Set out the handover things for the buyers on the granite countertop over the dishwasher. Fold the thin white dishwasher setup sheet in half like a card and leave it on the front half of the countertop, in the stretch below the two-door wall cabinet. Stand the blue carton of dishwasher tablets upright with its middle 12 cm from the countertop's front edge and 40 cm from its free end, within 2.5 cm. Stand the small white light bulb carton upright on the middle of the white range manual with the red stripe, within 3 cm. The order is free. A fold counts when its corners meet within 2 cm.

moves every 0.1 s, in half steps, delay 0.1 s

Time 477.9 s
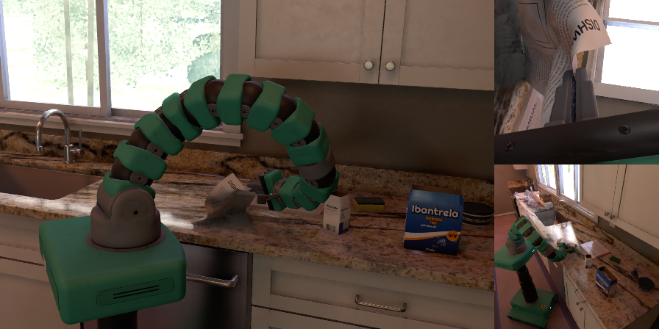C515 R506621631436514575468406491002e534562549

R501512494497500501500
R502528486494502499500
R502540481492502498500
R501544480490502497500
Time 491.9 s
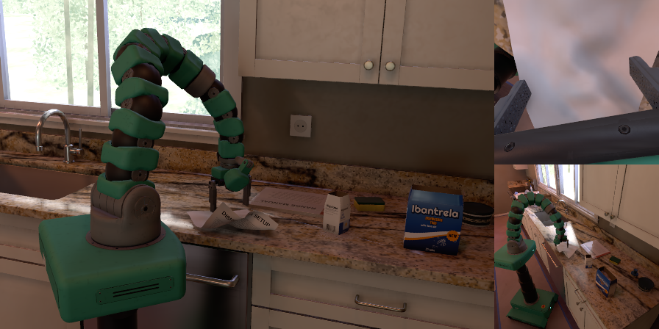C515 R492639632500600500577500563110e452527623

R496478476500470500500e498480481
R496478476500472500500
R495478478498472499500
R498478477498472499500
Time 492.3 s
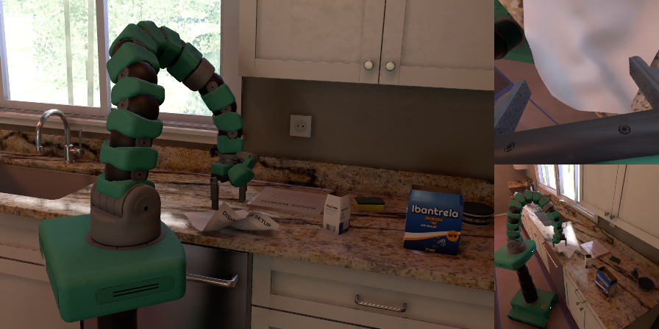C515 R492635627500600500561500579110e452523618

R498478477500472500500
R496478476500474500500
R495480478497476501500
R497486483497480501500
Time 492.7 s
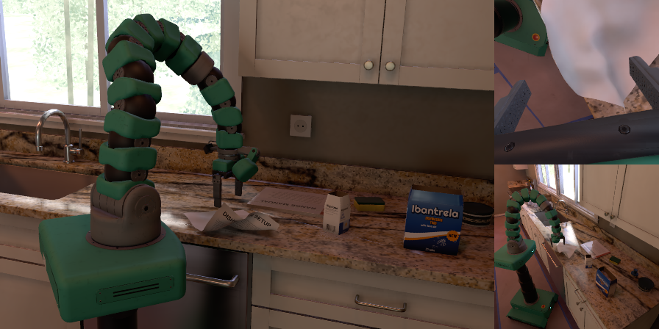C515 R491630622500600500544500590110e452518614

R498490490500486500500
R498494495
hold
R500498500
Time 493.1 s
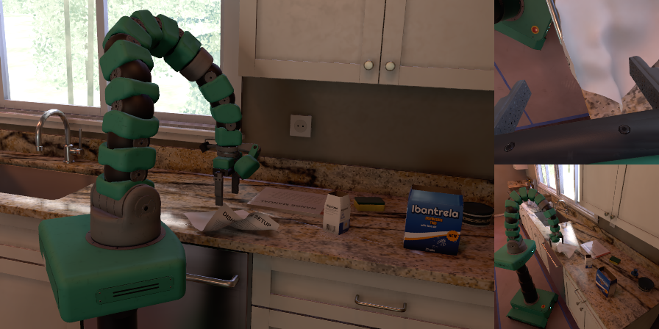C515 R490629620500600500536500593110e452517612

hold
R498498499500500500460
R500498500500500500460
R500498500500500500460
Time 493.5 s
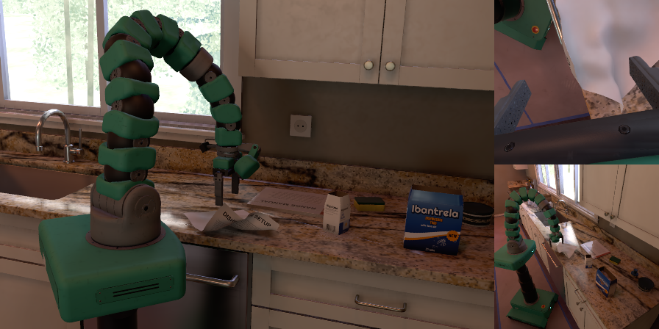C515 R490629620500600500536500593080e452517612

R500498500500500500460
R500498500500500500460
R498498499500500500460
R498498499500500500470
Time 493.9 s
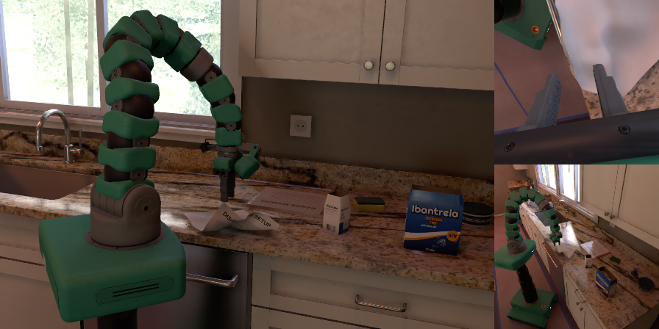C515 R491629620500600500536500593028e452517612

hold
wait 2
R500500500
R505512503497498501500
R513526506495496502500
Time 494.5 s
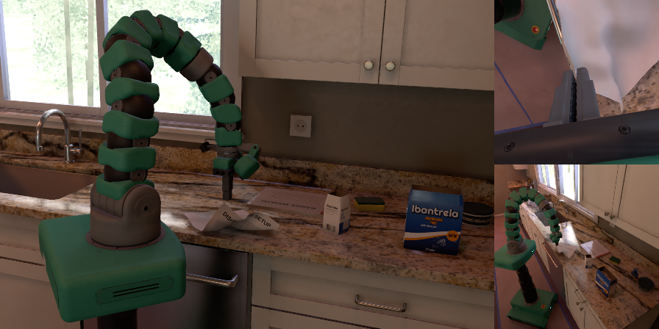C515 R491629620500600500536500593003e452517612

R519542507492496503500
R522550506492494503500
R518550504
R512548503498498499500
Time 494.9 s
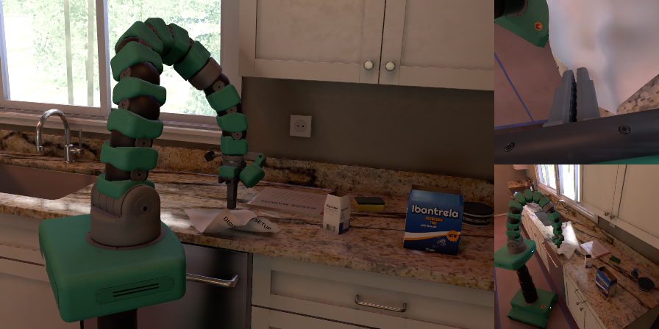C515 R495639622497600494532507595003e461526620

R507544503
R501542503
R500540500
R502538501
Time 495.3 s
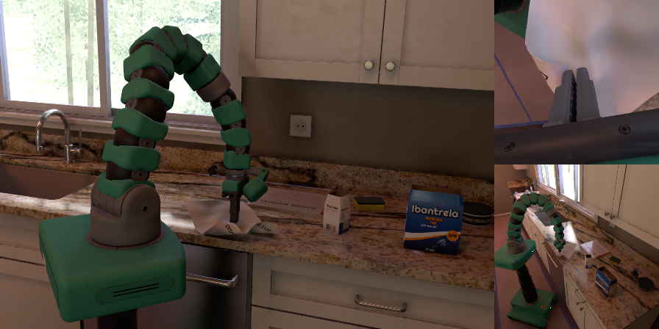C515 R496649622498600493532508595003e468532624

R500534500
R499530497
R499522497
R497516496
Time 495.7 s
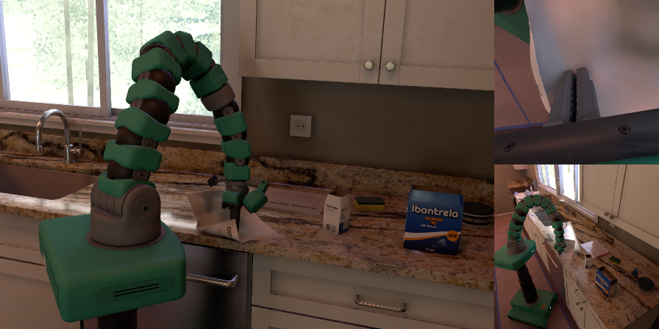C515 R496657622498600493531507595003e472536625

hold
R499504497
hold
hold
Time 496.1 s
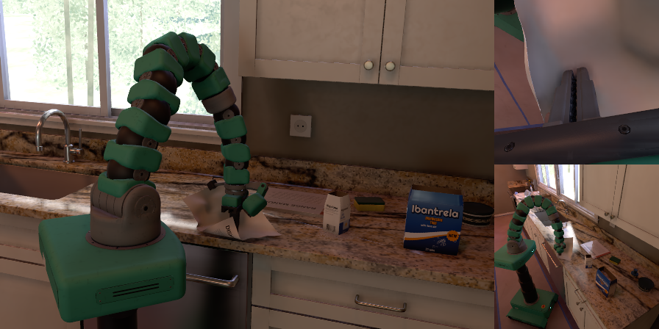C515 R496658622498600493532507595003e473537625

hold
hold
hold
hold
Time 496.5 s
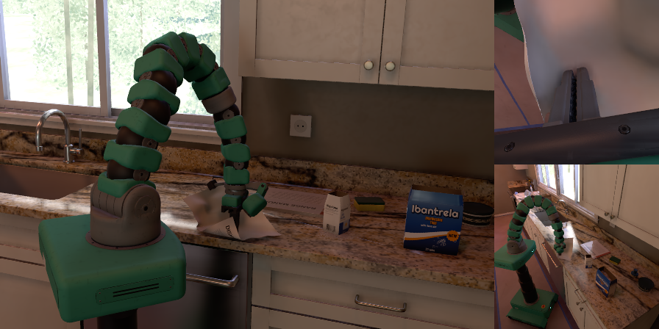C515 R496658622498600494532507595003e473537625

hold
hold
hold
hold
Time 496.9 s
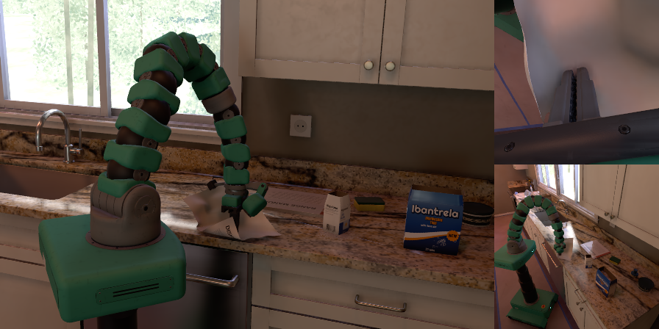C515 R496658622498600494532507595003e473537625

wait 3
R499504488499500502540
R496504480500500500540
R494502475500500500540
R494504475500500500540
R497504479500500500540
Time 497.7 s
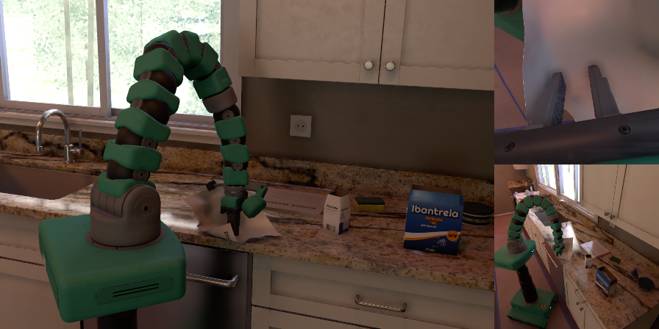C515 R495658618498600494531506595051e476535621

R496504480500500500534
R497506488
R497504492497500501497
hold
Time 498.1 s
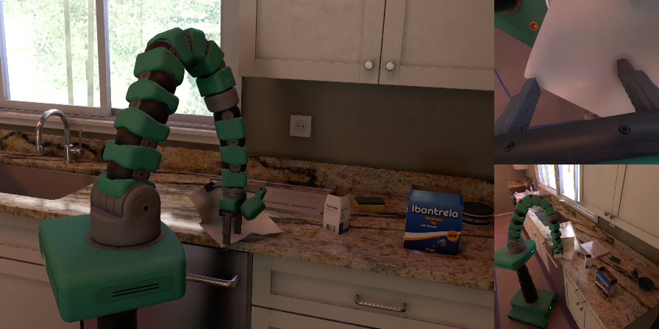C515 R494658615499600497531504595086e478534618

hold
hold
hold
hold
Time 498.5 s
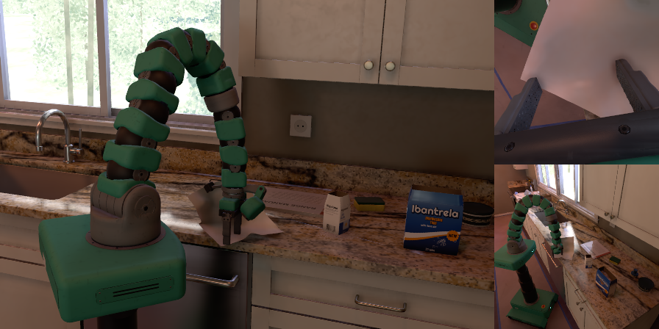C515 R494658615499600496531504595083e478534618

hold
R498504495497500501503
hold
hold
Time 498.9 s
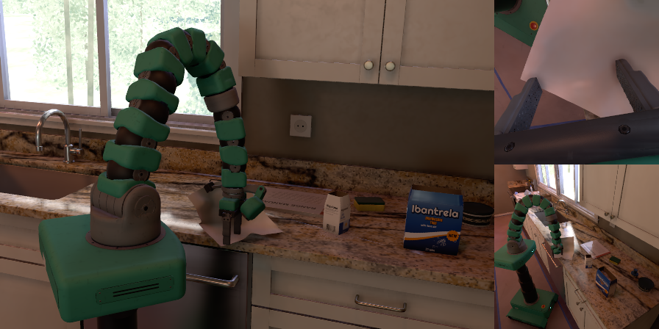C515 R494658615499600497531503595083e478534618

hold
R499504497495500502497
hold
R499504497497500501500
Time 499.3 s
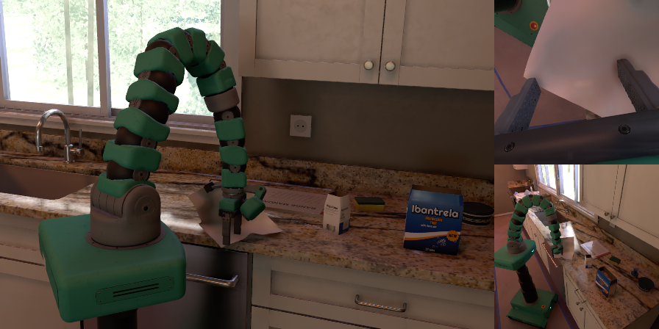C515 R494658615499600496531504595086e478534619

hold
hold
R497504496
hold
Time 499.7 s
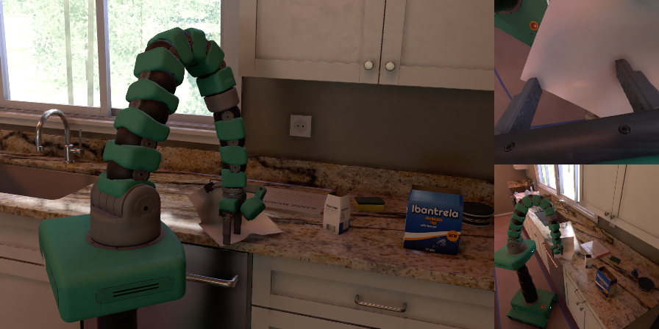C515 R494658615499600496531504595083e478534618

R497504496497500501503
hold
hold
hold
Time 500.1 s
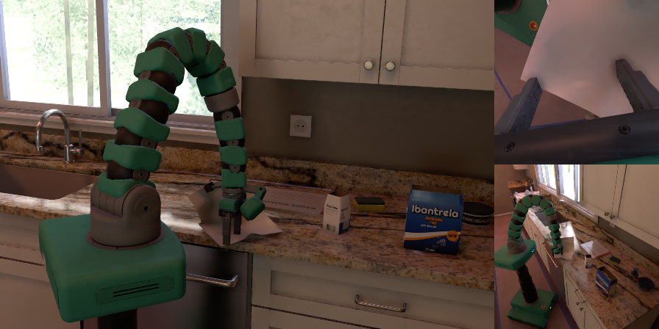C515 R494658615499600497531504595086e478534618

R499504497
hold
hold
hold
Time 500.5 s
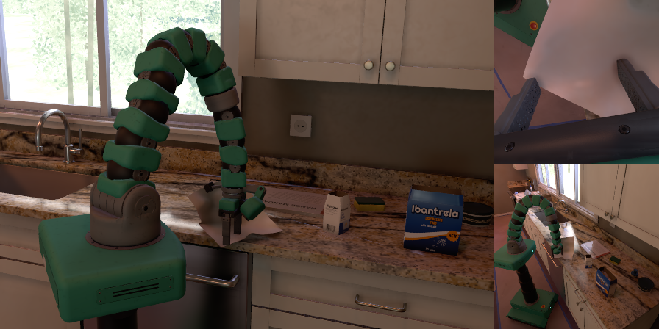C515 R494658615499600497531504595086e478534618

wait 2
Re486512515
hold
R497504496496500503497e482514518
R497504496496500503490e480516519
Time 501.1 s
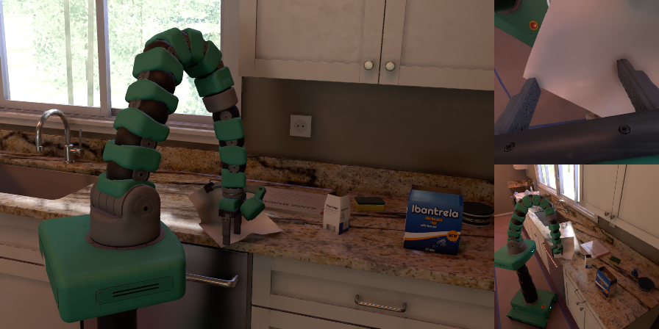C515 R494658615498600497531504595083e476535619

Re480516519
R497504496497500501509
Re478520518
hold
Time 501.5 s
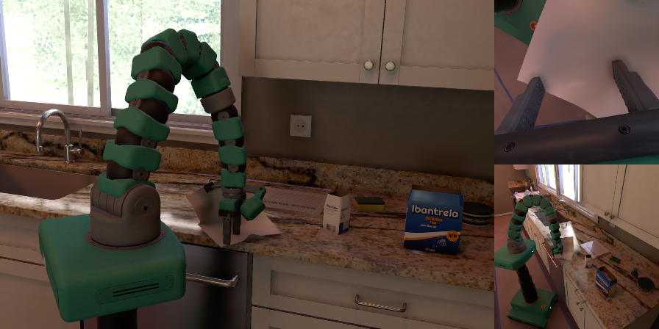C515 R494658614499600496531504595084e472536621

R496506500e470524521
Re467526522
Re468528520
Re469528518
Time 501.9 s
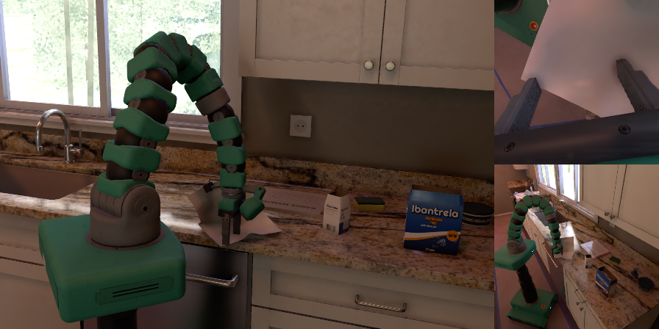C515 R494658615499600497531504595084e468538623

Re467532518
R497506496e465534517
Re466536515
R496506498e466538515
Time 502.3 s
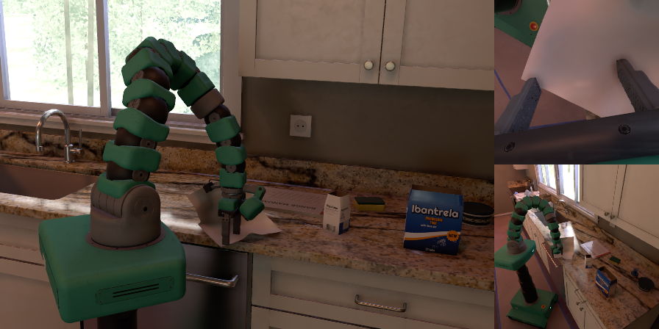C515 R494658615499600497531503595085e459543626

Re467540513
Re469540509
R501508494496500505490
R512506488497500510490
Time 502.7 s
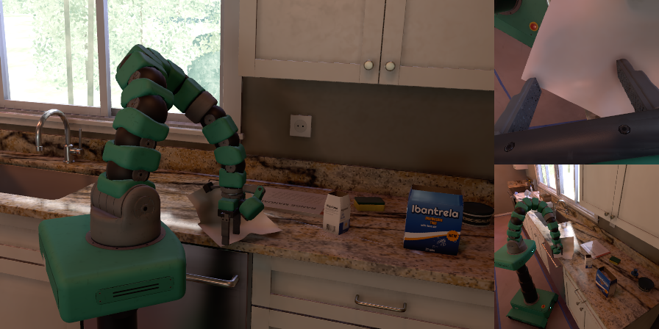C515 R494658615499600497531503595085e454548627

R524508483500500513490e549520495
R533508478504500515500e562522487
R535508477504502515500
R537508478503502517500
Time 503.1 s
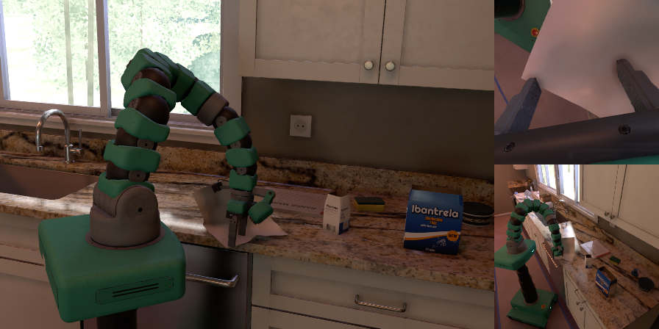C515 R500658611490599502531501595075e466550624

R535508479502502514495
R532508480505502513500
R525510485509502509500
R515512492513502502500
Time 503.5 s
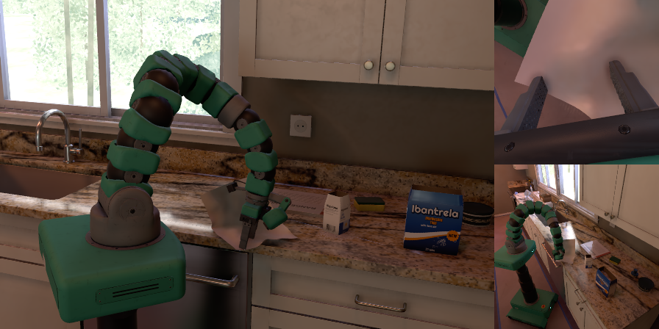C515 R507658608481598509531497595070e480549618

R506514496517502497500
R501514498519500493500
R501514498519500493500e523504480
R502514501517500493500e525508481
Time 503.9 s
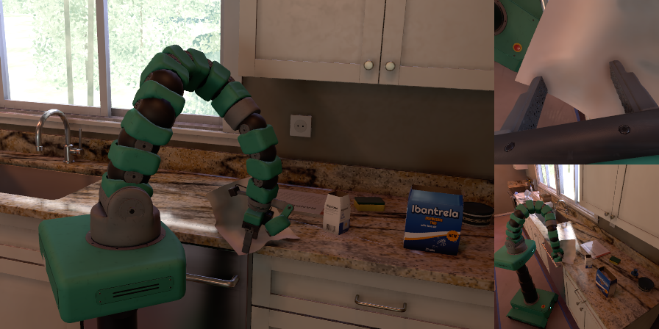C515 R507659608486596524530481593070e487547612

R502514501519502493500e528510478
R502514501519502493500
R502512501516500494500
R502510501508500497500e527506482
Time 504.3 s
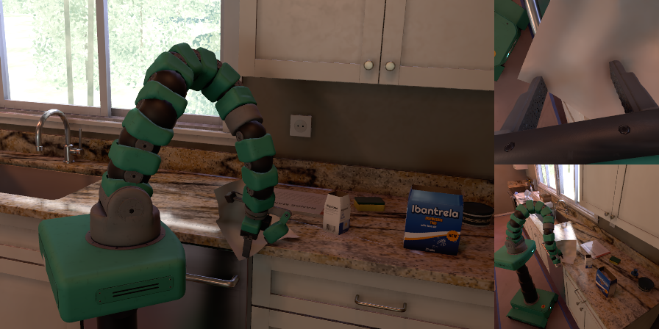C515 R508661608491592538529467590070e491548608

R502508501503500499500e532494480
R504506500500500500500e532492480
R503506499500502500500e527494480
R501506498500502500500e527496480
